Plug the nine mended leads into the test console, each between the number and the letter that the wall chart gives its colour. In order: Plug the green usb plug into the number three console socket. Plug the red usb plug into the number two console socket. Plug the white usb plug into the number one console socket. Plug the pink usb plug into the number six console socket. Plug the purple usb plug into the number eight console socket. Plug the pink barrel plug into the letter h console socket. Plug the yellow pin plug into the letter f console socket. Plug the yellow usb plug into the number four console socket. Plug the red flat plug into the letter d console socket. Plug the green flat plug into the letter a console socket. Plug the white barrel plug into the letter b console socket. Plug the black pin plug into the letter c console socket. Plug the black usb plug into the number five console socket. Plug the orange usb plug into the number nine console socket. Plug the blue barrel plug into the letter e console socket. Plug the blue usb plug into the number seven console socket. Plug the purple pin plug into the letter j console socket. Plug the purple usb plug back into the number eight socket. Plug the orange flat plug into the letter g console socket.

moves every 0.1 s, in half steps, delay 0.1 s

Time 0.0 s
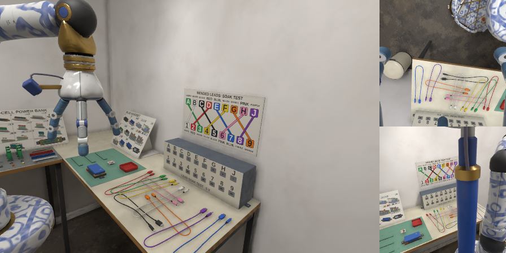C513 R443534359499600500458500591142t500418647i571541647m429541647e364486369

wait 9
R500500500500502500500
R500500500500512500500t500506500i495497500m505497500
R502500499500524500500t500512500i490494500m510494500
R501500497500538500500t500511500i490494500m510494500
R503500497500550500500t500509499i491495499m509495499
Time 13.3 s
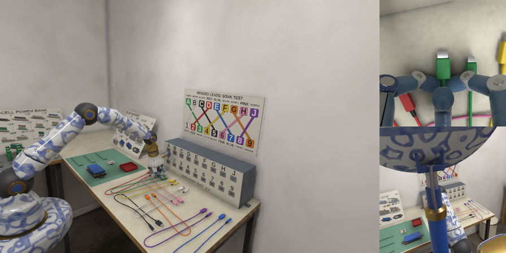C513 R464637504518598510510508401010t500489632i511506632m513493611e396539453

Rt500504501i496498500m488507513
R503502501t500505500i500499499
R503504501t500503498i496496497m493503509
Rt500503496i495495495m494502507
Rt500504496i493494495m495501507
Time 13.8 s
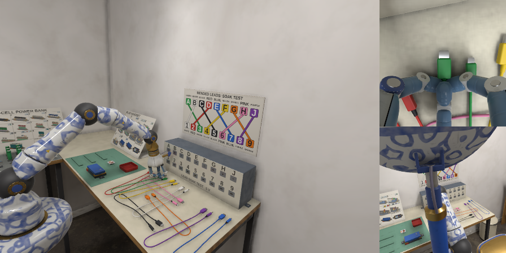C513 R465637504518598510510508401003t500492634i509507634m507498623e396540453

R502504499
hold
Rm504496496
Rm505496492
Rm505496492
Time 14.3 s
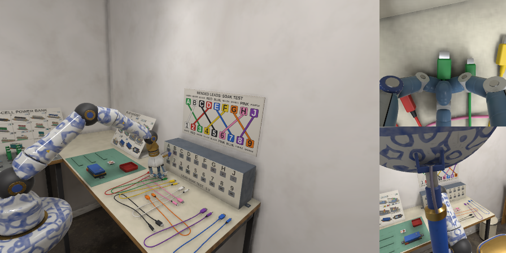C513 R465637504518598510510508401003t500491633i508506633m509496621e396540453

Rm505497492
Rt500504498i496496497m505497492
Rm504497491
Rm504497491
Rm503498493
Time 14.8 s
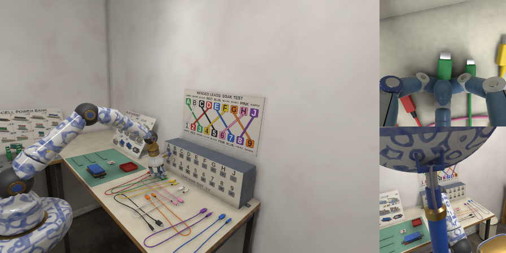C513 R465637504518598510510508401008t500492633i507506633m517490608e396540453

hold
hold
R499486498
R499466496
R494448483503496497500m500500497
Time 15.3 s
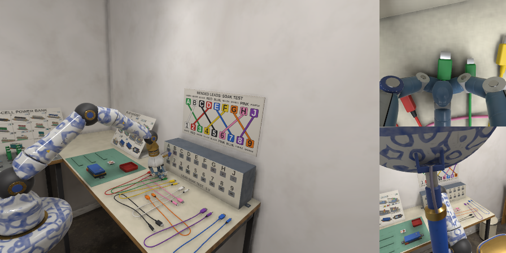C513 R465635504518598510510508401010t500492633i507506633m519489602e395538452

R489442470505492492500
R497450458512488487500m500500497
R509464456515484484500m499501497
R521480458517482483500m499501497
R527492464519482482500m499501497
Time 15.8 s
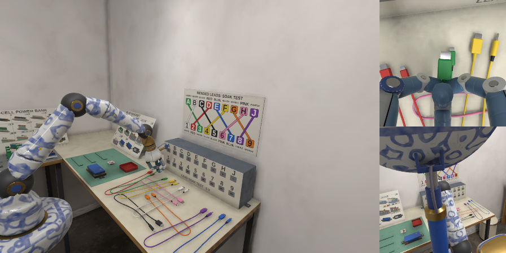C513 R465623495527594521522516404010t500492633i507506633m518489598e389526438

R536502470521480482500
R544506479521482482500
R555514499518484485500
R562524517515488490500
R553526527511492494500
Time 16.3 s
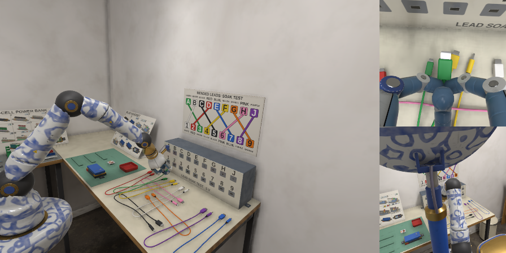C513 R477625491535584542540527412009t500492633i507506633m518490596e400529427

R538520527507496495500
R525512523
R516510515
R510506509
R506502504
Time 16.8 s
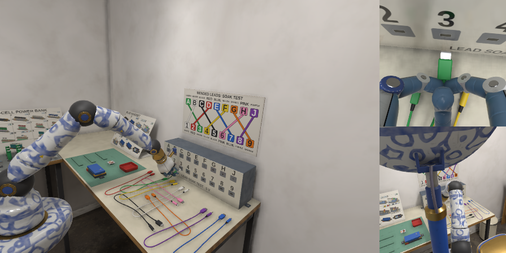C513 R485629497536581546543529414009t500492633i507507633m518490596e406535429

R503500501502498499500
hold
R500500500
hold
hold
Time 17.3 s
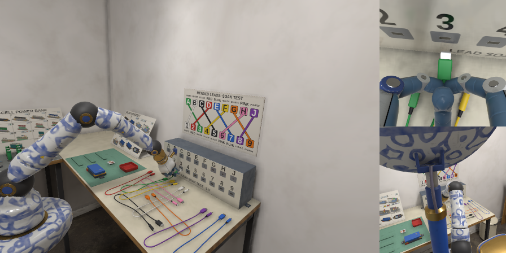C513 R486629498536581547544530415009t500492633i507507633m518490596e407535428

hold
hold
R499500503
hold
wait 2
R504500505
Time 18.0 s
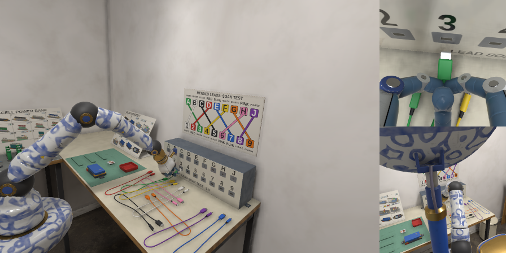C513 R486629498536581547544530415009t500492633i507507633m518490596e407535429

R509500512
R509500512
R505500507
R504498505
R506498504
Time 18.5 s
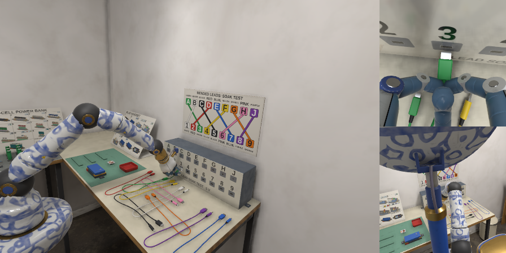C513 R487629500536581547544530415009t500492633i507507633m518490596e408537431

R506496504
R503494503
R503492503
R503492501
R501490502
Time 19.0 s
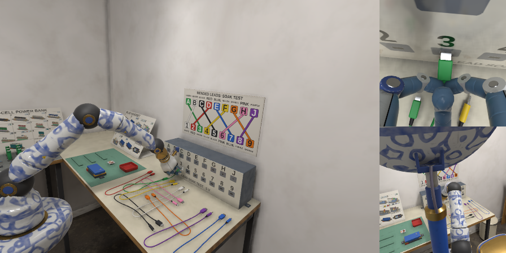C513 R488628501536581547544530415009t500492633i506507632m518490596e408537431

R501488504498500501500m500500499
R501486504
R503486503
R505484502500502500500i498495498
R504486505498502501500
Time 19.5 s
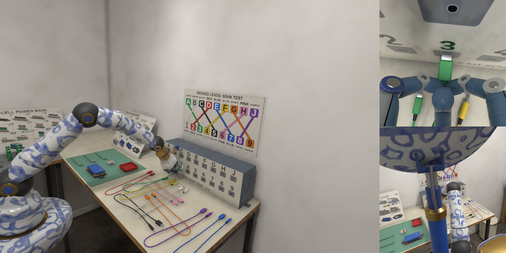C513 R488626501535582546543529415009t500492633i506507632m518490595e406536432

R504490505
R506494504
hold
hold
R509498507
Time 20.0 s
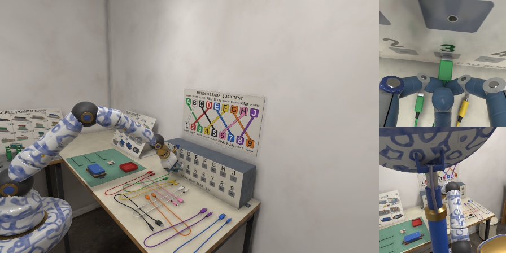C513 R488624501535582545543528414009t500492633i506507632m518490595e406536433

R512496510
R517496511
R519494512502500499500
R518496513
R517496511
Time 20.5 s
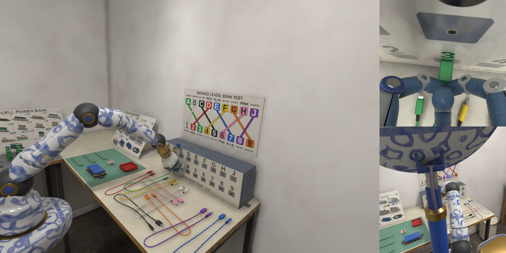C513 R489624502534582545543529415009t500493632i506508631m518490595e407537434

hold
R516496509t500501499
R510498503
R504498499
hold
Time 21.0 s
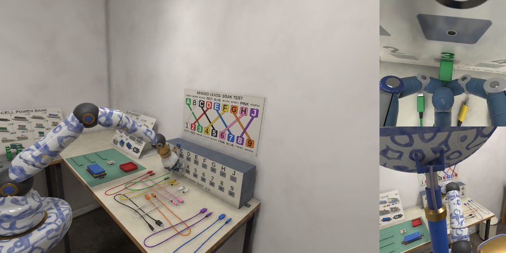C513 R489624502535582545543529415009t500492632i506507631m518490595e406536433

hold
Rt500493500i508505505
Rt500494501i508504505
Rt500494500i510502505
Rt500493501i512499505
Rt500493502i512499505
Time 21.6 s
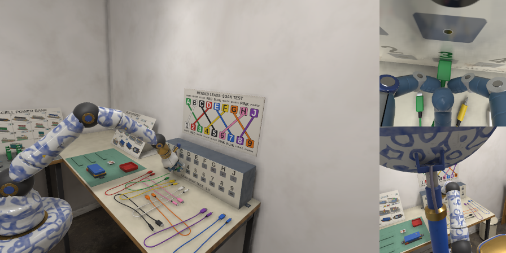C513 R489624502535582545543529414016t500487631i510511634m518490595e406536433

Rt500492503i512499505
Rt500490504i507500503
Rt500488506i500502503
Ri496501502
Rt500499502i494500501
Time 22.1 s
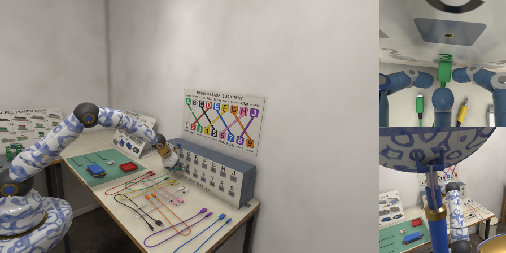C513 R489624503535582545543529415031t500474636i522510641m518490595e407537434

Rt500503501i495499501
hold
R497498497t500512496i494496491m491505518
R486492486i494496490m476514534
R474484476i494496489
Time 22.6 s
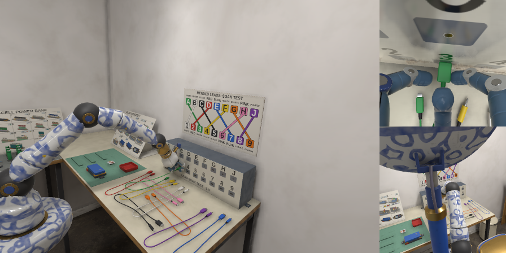C513 R489624502535582545543529414019t500481635i515509638m515492604e406535432

R453476464496500501500i496497492m479512518
R438476459493498505500i499499498m487507509
R421482472488498509500i501500502
R409494491483498513500i501501503e446466503
R406508518480496514500
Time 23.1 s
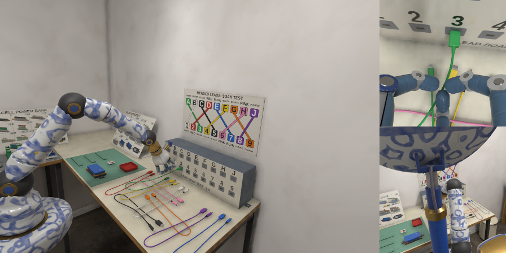C513 R473619494532585541543526413010t500486633i511506631m489506632e393525428

R410518538476496515500
R413524552474496516500
R418526556474496516500
R435522548480496514500
R449518536483498511500
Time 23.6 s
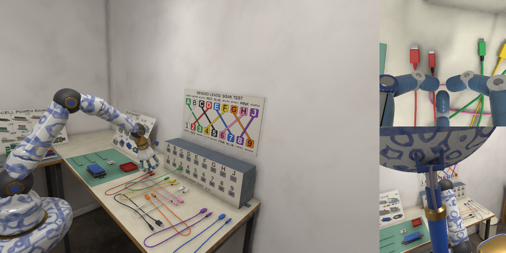C513 R450624504519596523543513411011t500486633i512507632m489506632e386526441

R466512523488500507500
R478508515493498505500
R490504508
hold
R498500501
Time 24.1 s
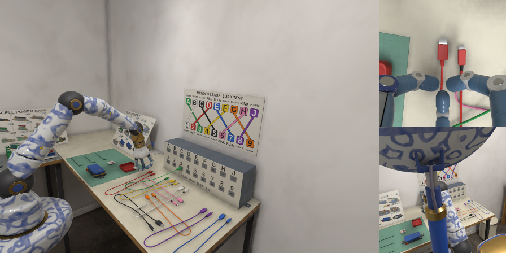C513 R443627509514598516544508411011t500486633i512507632m489506632e385528446

hold
Rm507496501
Rm510494495
Rm512493489
Rm512493489
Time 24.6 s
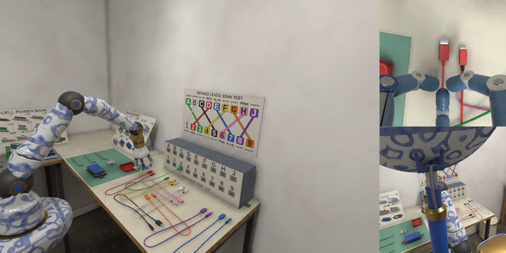C513 R443627509514598516544508411005t500486633i512507632m495502630e385528446

Rm511494488
Rm510495487
Rm509495487
Rm508495486
Rm507496486
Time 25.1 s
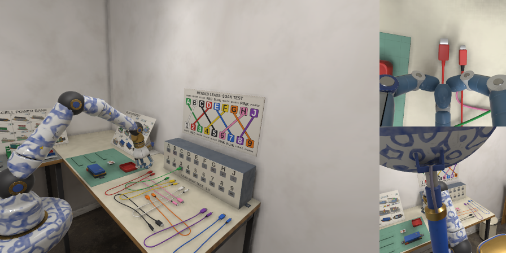C513 R443627509514598516544508411010t500486633i512507632m511494611e385528446

Rm506496486
Rm504498490
hold
hold
R507522508500504500500
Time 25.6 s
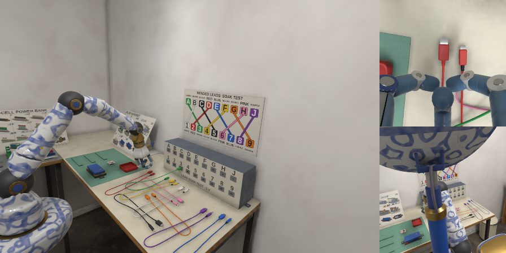C513 R443627509514598516544508411016t500486633i512507632m518490596e385528446

R513542517500506500500
R509542514
R503528503500502500500
R499520498
R500516500
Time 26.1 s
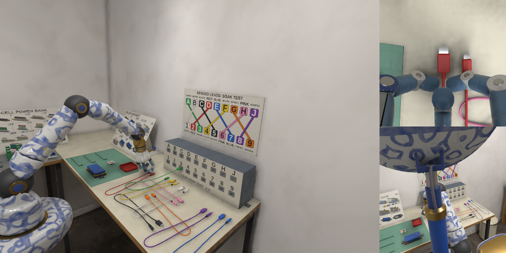C513 R444635511514598515541508409016t500487633i512507632m518490595e388533450

R503508503
R504504505
R505502507
R505502507
R503504503
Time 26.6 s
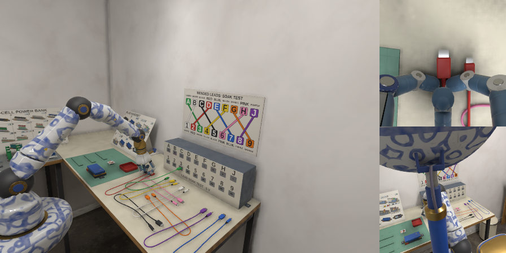C513 R445637512514598515541508409016t500487633i511507632m518490595e389534451

R501506502
R500506500
hold
hold
hold
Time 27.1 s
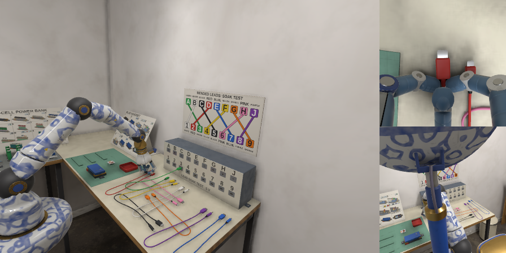C513 R445637513514598515541508409015t500487632i511507632m518490595e389534452

hold
R502504499t500504501i497498501m479512537
R502502499
R503502501t500504501i496498501m480511530
Rt500499500i500500499m490505511
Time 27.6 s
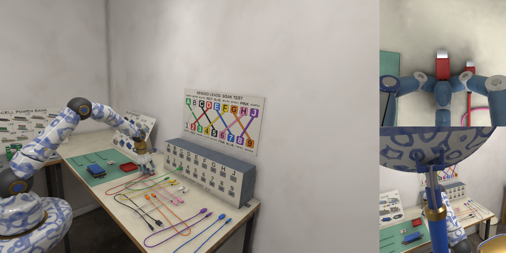C513 R446637513514598515541508409004t500490633i509506633m507496622e389534452

R503504501t500502497i496496496m494503508
Ri496497496
R501504502t500504498i495496496
Ri496496497m495502508
hold
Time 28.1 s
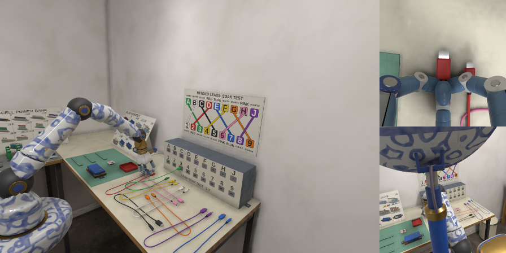C513 R446637513514598515541508409003t500490632i508507632m508496622e390535452

hold
Rm505496493
Rm505496492
Rm505496492
Rm505497492
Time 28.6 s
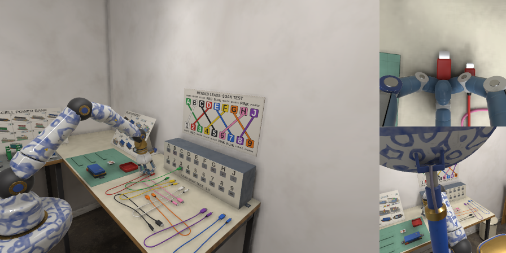C513 R446637513514598515541508409005t500491632i508506632m512493616e390535452

Rm505497492
Rm505498492
Rm504498492
Rm502499494
Rm501499495
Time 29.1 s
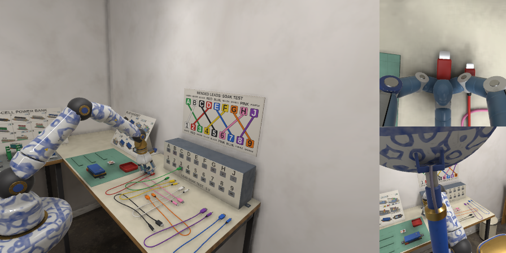C513 R446637513514598515541508409010t500491632i508506632m518490605e390535452

hold
hold
R501484497
R503464497502500499500
R507440491505502496500
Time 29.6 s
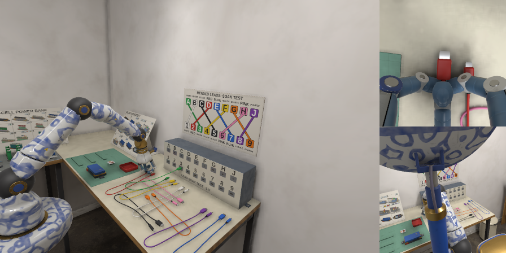C513 R446634513515598516541508409011t500491632i508506632m519489602e389533451

R515432482511502494500
R530446467519504489500
R545470455525504482500
R555490452529506481500
R561502458529506481500
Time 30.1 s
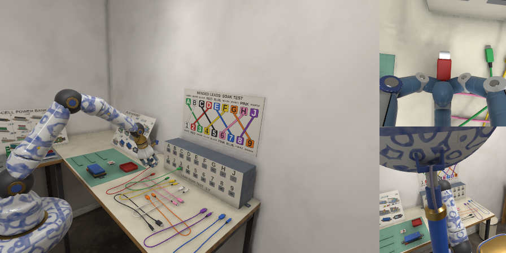C513 R456623505527591533540520410011t500491632i508506632m519489602e386525438

R571514480523504483500m500500496
R576524504518504485500
R563528521514502491500
R542522527m499500497
R525514523503500497500m499501497
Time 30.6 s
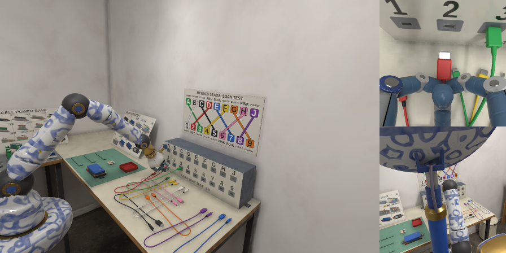C513 R473628506537582544540529413011t500491632i507506632m519489597e398530435

R515510518
R510506509
R506504504
R503500503
hold
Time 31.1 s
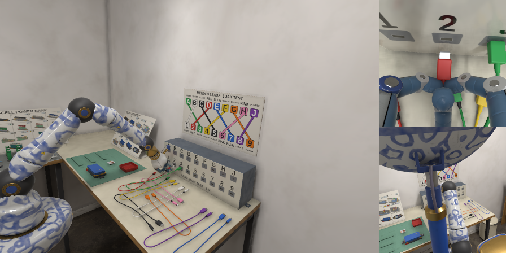C513 R475629508538581545540529413010t500491632i507506632m518490595e400533437

hold
R500500500
hold
hold
R505498502
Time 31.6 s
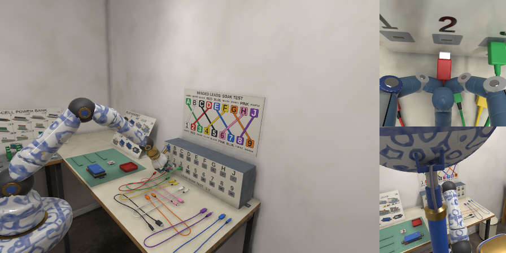C513 R475629508538581545540529413010t500491632i507506632m518490595e400533437

R508498505
R509498507
R507500506
R504500505
R504498505
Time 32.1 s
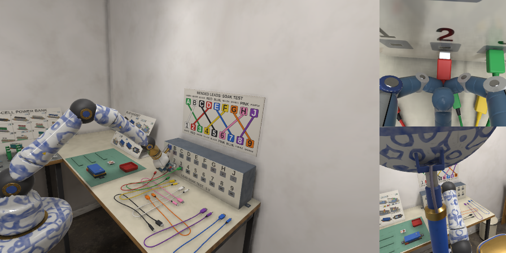C513 R477629510538581545540529413010t500491632i507506632m518490595e401534438

R504496505
R503494503
R503490501
R503488501
R503490503e502500495
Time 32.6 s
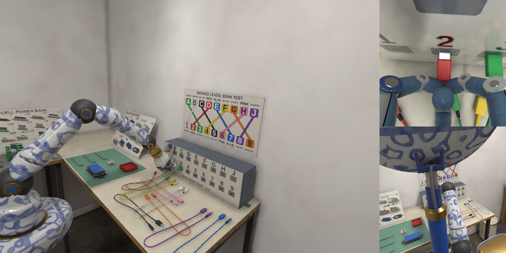C513 R478628510538581545540529413010t500491632i507506632m518490595e401534439

R503490503
R505490502
R504488505499500503500
R506490504i499496499
R508490505
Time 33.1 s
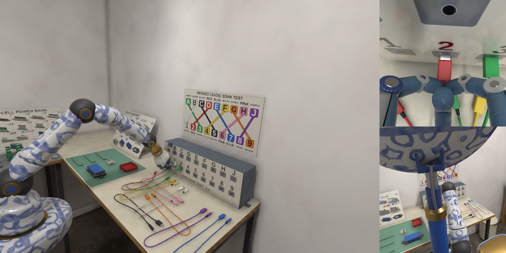C513 R478625511537582544540529413009t500492632i506507631m518490595e400534438

hold
hold
hold
hold
R508498505
R514496508
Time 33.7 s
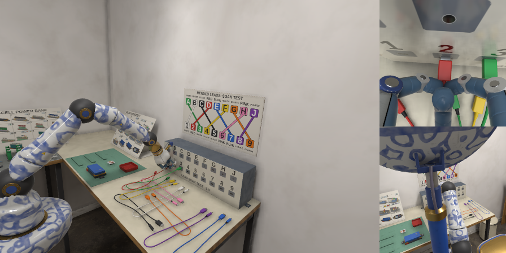C513 R478625511536582544540529413009t500492631i506507631m518490595e400534438

R517496511
R520496514
R518498513500502500500
R519496510
hold
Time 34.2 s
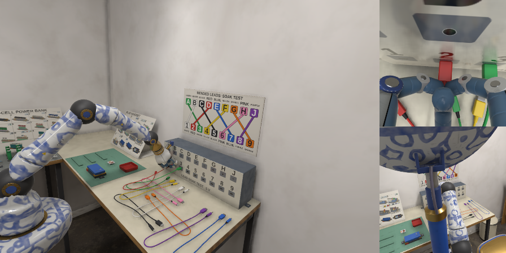C513 R479624512536582544540529413009t500493630i507508630m518490595e401535440

hold
R512498504
R506498500
hold
hold
